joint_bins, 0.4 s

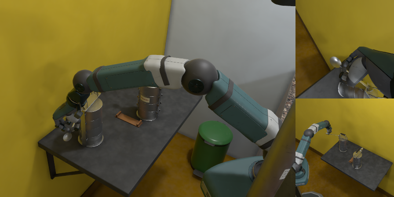R joints -57 51 64 42 -7, 427 581 216, -6 -23 -97, 45 86 -23, 0, tips 18 37 107, 19 52 108, 6 44 65. Torso joints 690. Base. Camera -357 584 964, 75 -27 -60, -27 -96 9

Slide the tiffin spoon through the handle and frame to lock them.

129 130 126 130 129 0 128 128 128 128 128 128 128 128 128 128 128 128 128
